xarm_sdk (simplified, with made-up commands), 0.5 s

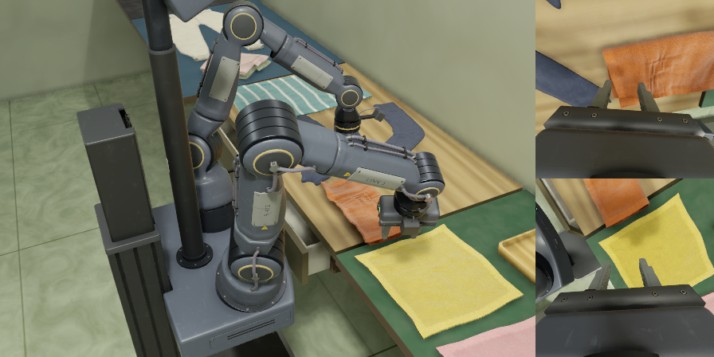R 363 -261 278, 15 34 -93, 91 -42 0, 50. L 439 82 207, 1 -8 -100, -25 -96 7, 46. Base. Camera -197 -929 1032, 30 75 -59, 92 -39 -4
right.set_servo_cartesian([362.8, -261.0, 277.7, -179.8, -22.0, 65.3])
right.set_gripper_position(384)
left.set_servo_cartesian([439.2, 81.9, 207.4, 175.9, -1.6, -14.6])
left.set_gripper_position(354)
base.move(0.0, 0.0, 0.0)

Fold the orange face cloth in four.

right.set_servo_cartesian([363.0, -261.0, 277.8, -179.8, -21.9, 65.4])
left.set_servo_cartesian([447.5, 90.4, 205.0, 173.8, 0.1, -5.2])
base.move(0.2, -0.1, 0.0)
